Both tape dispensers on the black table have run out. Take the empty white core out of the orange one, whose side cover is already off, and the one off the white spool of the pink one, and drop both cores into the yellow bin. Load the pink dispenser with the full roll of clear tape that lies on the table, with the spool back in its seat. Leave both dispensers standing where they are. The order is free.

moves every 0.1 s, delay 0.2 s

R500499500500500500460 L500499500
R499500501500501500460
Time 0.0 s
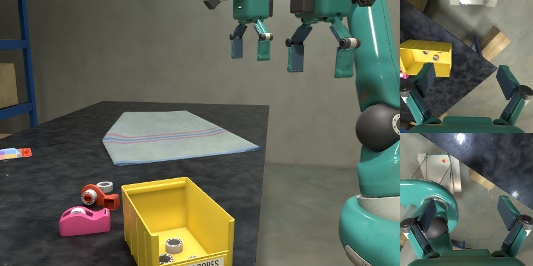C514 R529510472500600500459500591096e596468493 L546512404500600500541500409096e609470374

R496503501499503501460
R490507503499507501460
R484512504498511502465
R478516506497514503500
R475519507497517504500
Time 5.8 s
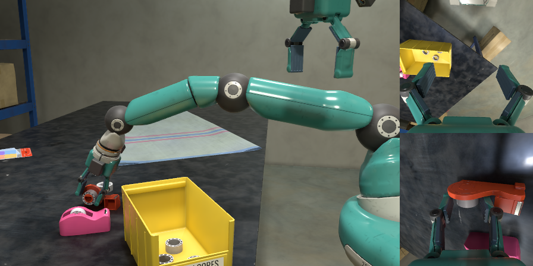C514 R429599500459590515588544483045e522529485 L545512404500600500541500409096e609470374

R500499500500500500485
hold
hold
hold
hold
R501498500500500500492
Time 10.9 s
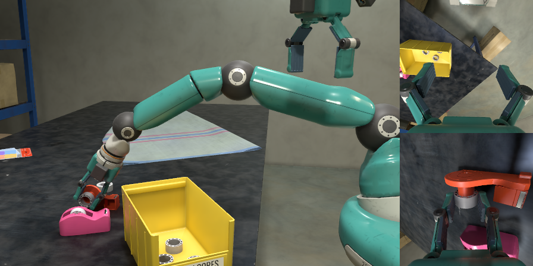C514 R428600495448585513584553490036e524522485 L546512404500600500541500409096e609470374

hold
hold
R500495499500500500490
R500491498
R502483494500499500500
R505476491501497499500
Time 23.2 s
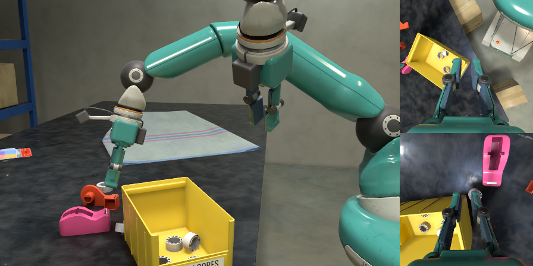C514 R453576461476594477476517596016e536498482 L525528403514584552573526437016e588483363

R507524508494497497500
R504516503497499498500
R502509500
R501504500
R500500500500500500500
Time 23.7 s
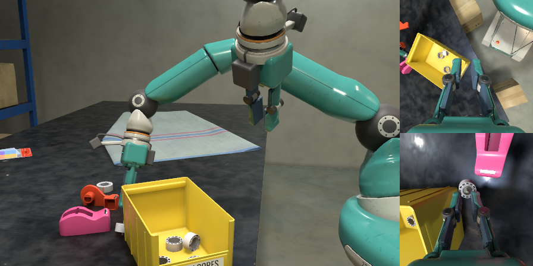C514 R458590468483592463472531591016e533506489 L525528403514584552573526437016e588483363

hold
R501498500
R501499500
R500501500
R499504499499499500500
R498507497498499499500
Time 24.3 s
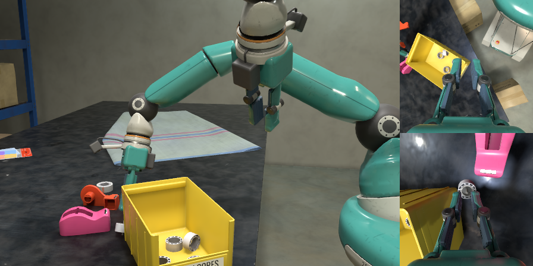C514 R458592467484591463473532591016e532507489 L525528403514584552573526437016e588483363

R498510496
R498510496
R498508496499500500500
R499505497
R500502499
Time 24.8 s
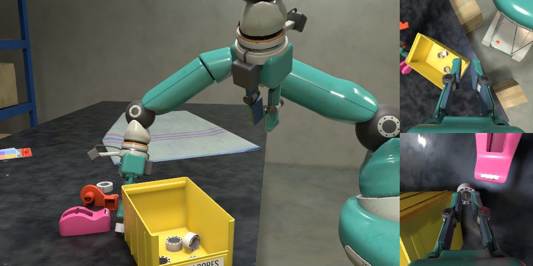C514 R457597466485591461472534590016e530511488 L525528403514584552573526437016e588483363

hold
R501499500
R500499500500500500484
hold
hold
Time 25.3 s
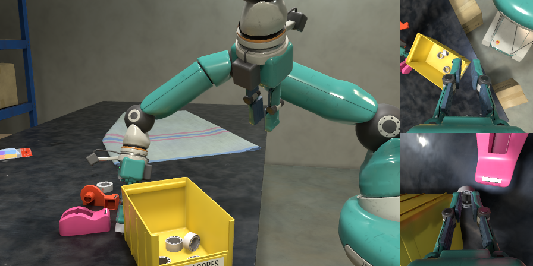C514 R457599465485591460472534590016e529512488 L525528403514584552573526437016e588483363

hold
hold
hold
hold
hold
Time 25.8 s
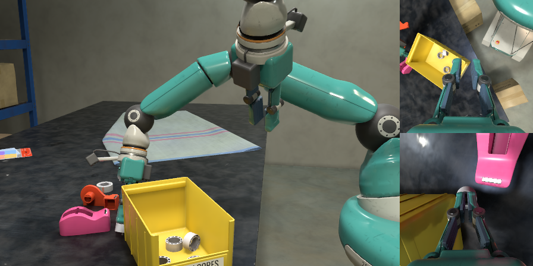C514 R457599465485591460472534590004e529512488 L525528403514584552573526437016e588483363

R501498500503499498500
R500497499506499496500
R499496498510499493500
R498494499512498491500
R498492500512498491500
R498489501510499492500
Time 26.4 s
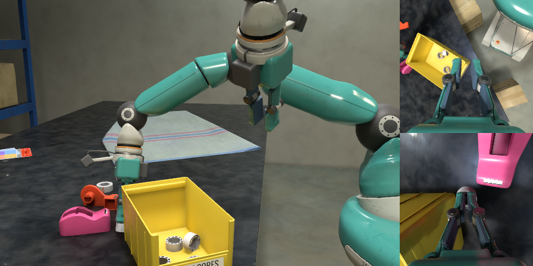C514 R456598464493595470473527592004e527514485 L525528403514584552573526437016e588483363

R499484502506499495500
R500481503
R501483503501500500500
R501487502
R500493501
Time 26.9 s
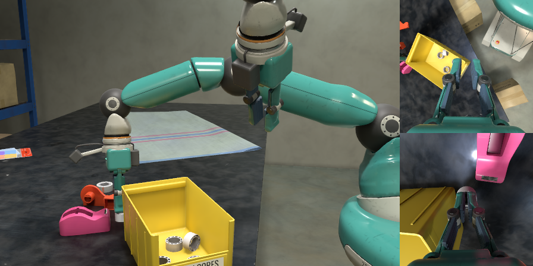C514 R455591465502598482473518595004e524519478 L525528403514584552573526437016e588483363

hold
hold
hold
R501495501498501500500 L499500501502499499500
R502492502496502500500 L495502501504497498500
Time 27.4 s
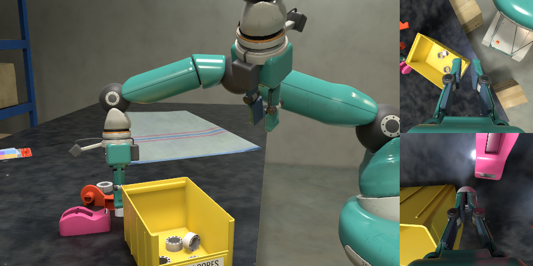C514 R455589466502598482473518595004e525517478 L525528403514584552573526437016e588483363

R503486504492505499500 L490506502507495497500
R504481505488507499500 L486509502509493496500
R504475507485508499500 L482512503512491494500
R505472507484509498500 L480513504514490493500
R506471507483510498500 L479514503515489493500
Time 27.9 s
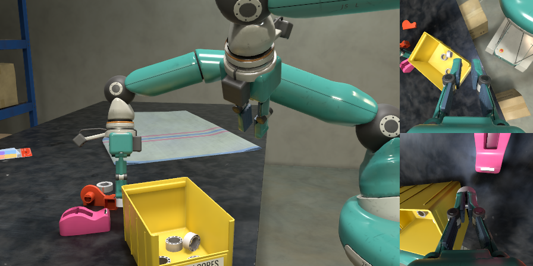C514 R456583467501595469481531593004e526515482 L520532404514577562580528447016e585487362

R506472507483510498500 L478514503515489493500
R506472506483510498500 L479514503515489493500
R506473504483509498500 L479514504515489493500
R507477498483506498500 L478514503515489493500
R509481491482502498500 L478514503515489494500
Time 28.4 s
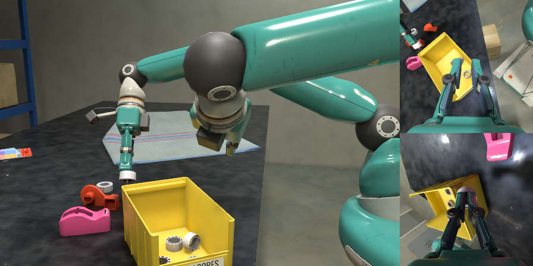C514 R459570471497583444497555583004e531511491 L510539406510558581591528469016e576498357

R510486482482498498500 L478514502515489494500
R511490476482495498500 L478514503515489493500
R512493471482493498500 L478514503515489493500
R513494470481492498500 L478514502515489493500
R513493470481492498500 L478513502515489493500
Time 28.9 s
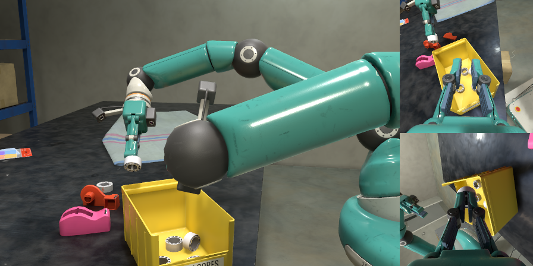C514 R464561463499559419501581559004e533510495 L497548407497530595598519497016e569511354

R513493470481492498500 L478513502515489493500
R513493471482493498500 L481513502514490494500
R513494471482493498500 L484511502512491495500
R513493470482493499500 L488506502508493496500
R513494469482493499500 L493503501505496497500
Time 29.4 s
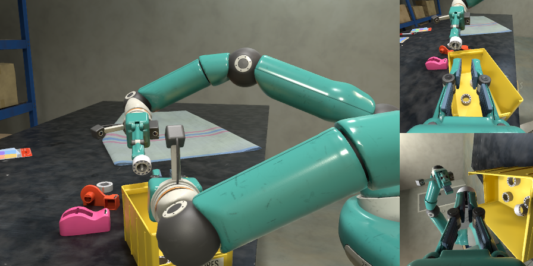C514 R469558448512532406498595532004e530515493 L486555408482507598598506517016e564525353

R511495470485494498500 L497501500
R510497471488496498500
R508497477492498499500
R506498485
R503498493499500500500
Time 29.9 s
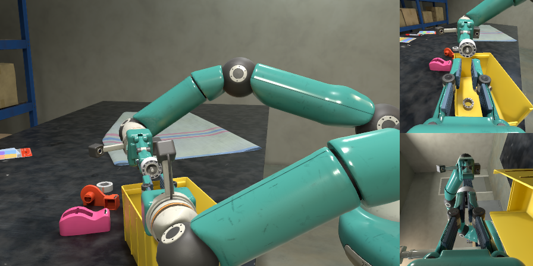C514 R476556430524502403500600501004e526520487 L482558408476500597597500524016e563529354

hold
hold
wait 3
L502497501
hold
L501497501
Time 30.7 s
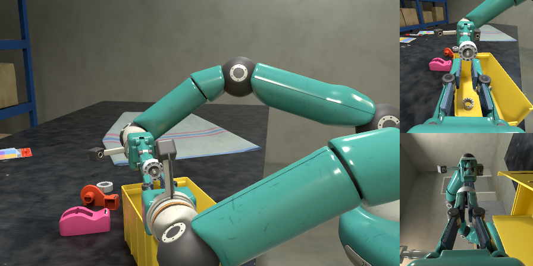C514 R477556428524500403500600500004e525520485 L482558409476500597597500524016e563529354

hold
hold
L501499502
L500499505
L499498510
L499498513500499500500
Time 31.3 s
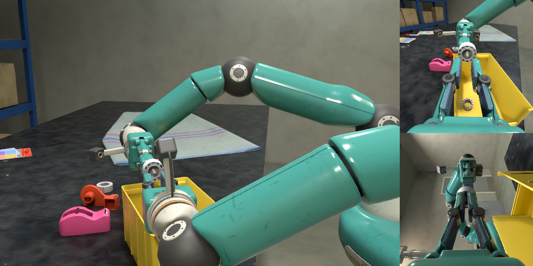C514 R477556428524500403500600500004e525520485 L483557409476500597597500524016e563528354

L499498514
L499498512
L499499508
L499499505
hold
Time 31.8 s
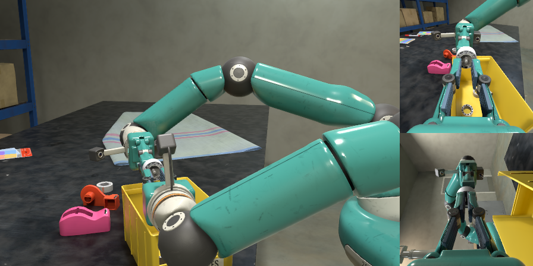C514 R477556428524500403500600500004e525520485 L482557415475500597597500525016e562528357

L501498501
L501498500500500500484
hold
hold
hold
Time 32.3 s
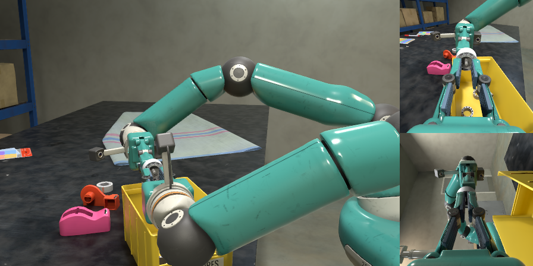C514 R477556428524500403500600500004e525520485 L481557416475500597597500525016e562528358

hold
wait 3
R501499501500500500540
R501499501500500500540
R501499501500500500540
R501498500500500500540
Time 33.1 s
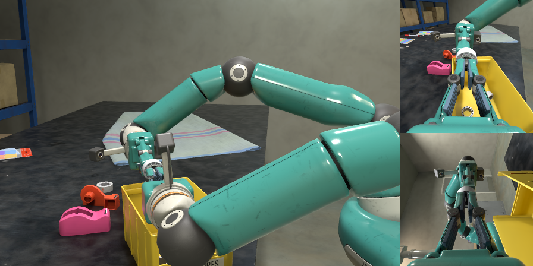C514 R477556428524500403500600500004e525520485 L481557416475500597597500525004e562528358

R501498500500500500535
hold
hold
hold
R501499499
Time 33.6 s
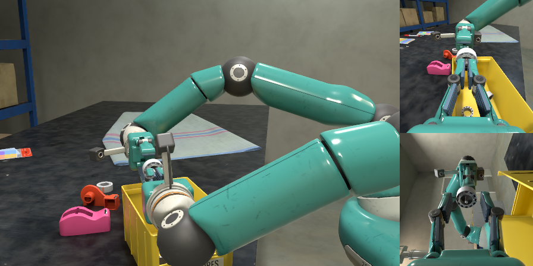C514 R477556428524500403500600500047e525520485 L481557416475500597597500525004e562528358

R501499498
R502498496
R504498494
R504498494
R503499495
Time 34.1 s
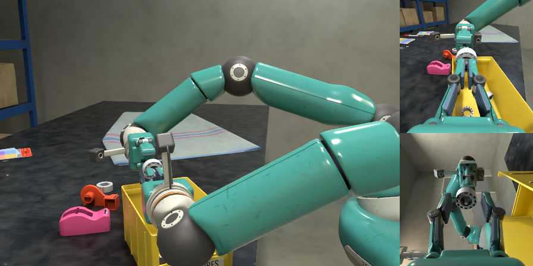C514 R477556426524500403500600500049e525520485 L481557416475500597597500525004e562528358

R502499497
hold
R501498500
R501498500500500500480
hold
hold
